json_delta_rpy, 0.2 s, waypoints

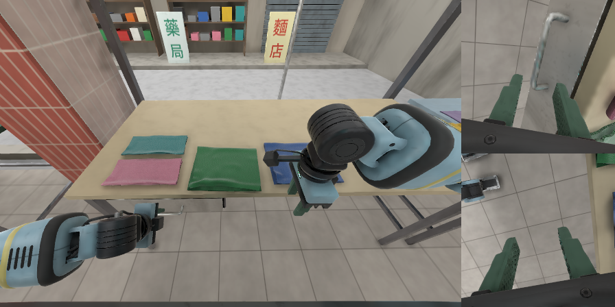R 384 -161 962, 0 0 -100, 100 -1 0, 46. L 418 243 781, 53 1 -85, 85 0 53, 36. Base. Head 0 45. Camera 194 0 1316, 71 0 -71, 0 -100 0

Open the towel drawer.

{"right": {"position": {"x": 0.0, "y": 0.1, "z": -0.1}}, "left": {"position": {"x": 3.6, "y": 3.0, "z": -16.0}, "rotation": {"roll": 0.0, "pitch": -8.5, "yaw": 0.0}}, "head": {"pan": -0.1, "tilt": 0.0}}
